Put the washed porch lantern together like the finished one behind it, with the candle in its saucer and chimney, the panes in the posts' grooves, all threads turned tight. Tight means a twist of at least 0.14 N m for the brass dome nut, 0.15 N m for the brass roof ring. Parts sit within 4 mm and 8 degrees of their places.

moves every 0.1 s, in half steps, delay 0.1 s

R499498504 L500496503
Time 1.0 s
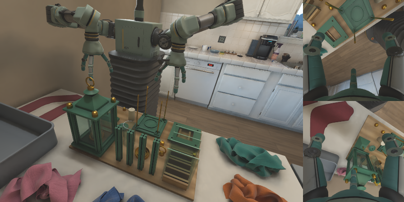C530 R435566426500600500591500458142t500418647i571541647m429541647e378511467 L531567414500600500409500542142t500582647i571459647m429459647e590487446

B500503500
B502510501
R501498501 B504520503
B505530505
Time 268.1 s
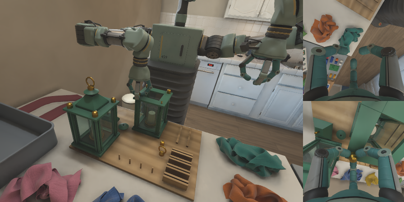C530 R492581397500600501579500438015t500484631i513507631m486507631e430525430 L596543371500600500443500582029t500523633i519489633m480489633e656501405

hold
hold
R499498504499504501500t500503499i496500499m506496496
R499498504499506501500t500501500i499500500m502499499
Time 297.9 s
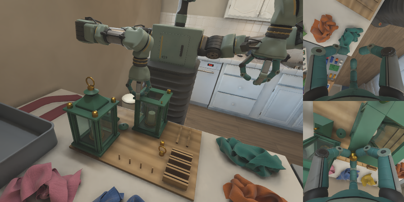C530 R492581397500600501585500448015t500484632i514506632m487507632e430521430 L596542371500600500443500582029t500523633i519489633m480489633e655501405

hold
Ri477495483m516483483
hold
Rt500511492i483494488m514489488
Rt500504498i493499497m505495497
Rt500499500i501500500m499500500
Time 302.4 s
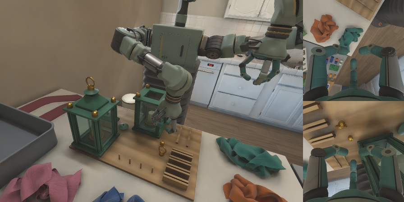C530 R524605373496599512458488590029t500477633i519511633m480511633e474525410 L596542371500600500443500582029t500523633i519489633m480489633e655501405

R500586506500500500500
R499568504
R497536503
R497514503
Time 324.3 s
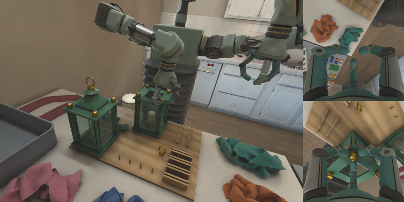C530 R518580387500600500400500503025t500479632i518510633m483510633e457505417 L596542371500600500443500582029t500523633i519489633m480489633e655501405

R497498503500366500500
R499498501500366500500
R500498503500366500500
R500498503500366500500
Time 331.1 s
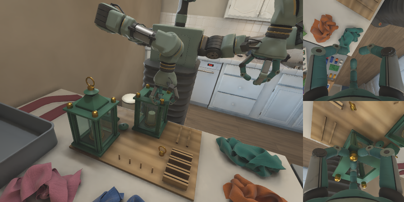C530 R519581387500600500404500528024t500480632i517510632m482510633e457506417 L596542371500600500443500582029t500523633i519489633m480489633e655501405

R497496503500376500500
R500496503500374500500
R500498503501374499500
R500498503500374500500
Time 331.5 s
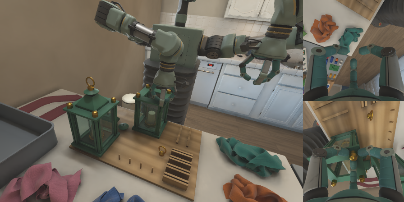C530 R518580387500600500412500452024t500480632i517510632m482510633e458504418 L596542371500600500443500582029t500523633i519489633m480489633e655501405

R497498503500376500500
R497498503500376500500
R499498504501376501500t500504500i496498500m504498500
R500498503500374500500t500505500
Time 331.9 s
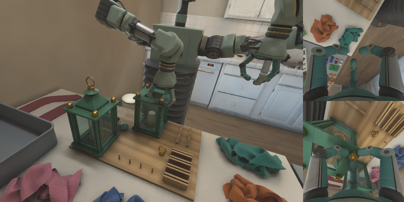C530 R518581387500600500481500402024t500480632i517510632m482510633e459501418 L596542371500600500443500582029t500523633i519489633m480489633e655501405

R500498503500382500500i496498500m504498500
R497498503500418500500t500501501i496497500m501500500
R497496503500468500500t500501499i498498498m503498498
R497498503500536500500t500503498i495496496m506497496
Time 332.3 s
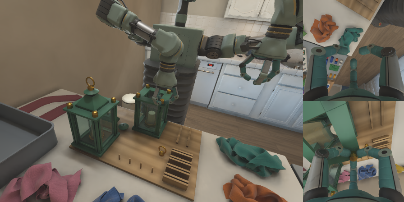C530 R519581387500600500540500408018t500483633i514509633m485509633e459500418 L596542371500600500443500582029t500523633i519489633m480489633e655501405

R497498503500590500500t500503497
R497498503500622500500
R499496504500630500500i494498496
R499496504500632500500t500503498i493498496m504496497
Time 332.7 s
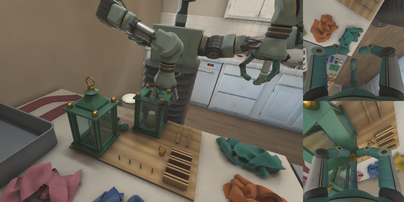C530 R518581387500600500491500400016t500484632i515507632m487508632e459501418 L596543371500600500443500582029t500523633i519489633m480489633e655501405

R499496504499634499500t500504497i492498495m505495496
R499496504497634500500i492497495m506495496
R499496504499634501500
R499496504500634500500e497522494
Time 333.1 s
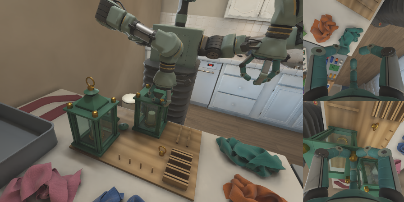C530 R518581386500600500427500432016t500484631i514507632m487508632e458502418 L596543371500600500443500582029t500523633i519489633m480489633e655501405

R499496504499634499500
R499496504499634499500
R499496504500634500500
R500496503500634500500
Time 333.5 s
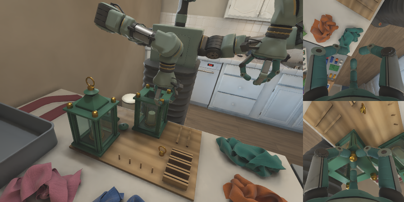C530 R518581387500600500402500519015t500484631i514507632m487508632e457506417 L596542371500600500443500582029t500523633i519489633m480489633e655501405

R500496503499634501500
R500496503499634501500
R500496503497634500500
R500496503499634499500
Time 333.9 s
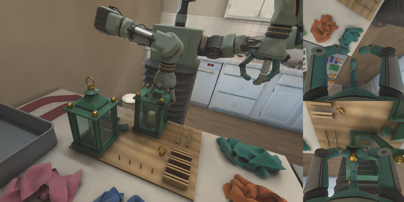C530 R518581387500600500449500586015t500484631i514507632m487508632e456509417 L596542371500600500443500582029t500523633i519489633m480489633e655501405

R500496503499634499500
R500496503500634500500
R500496503500634500500
R499496501500634500500
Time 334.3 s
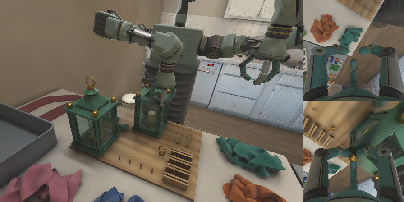C530 R518581387500600500530500596015t500484631i514507632m487508632e455514416 L596542371500600500443500582029t500523633i519489633m480489633e655501405

R499496501500634500500e498532496
R499496501500634500500i492498495m505495496
R499496501499634501500
R499496501499634501500
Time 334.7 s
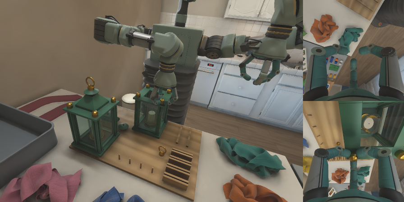C530 R518581387500600500591500542015t500484631i514507632m487508632e454519416 L596543371500600500443500582029t500523633i519489633m480489633e655501405

R499496501500634500500
R499496501499634499500
R497496503500626500500
R497496503500586500500
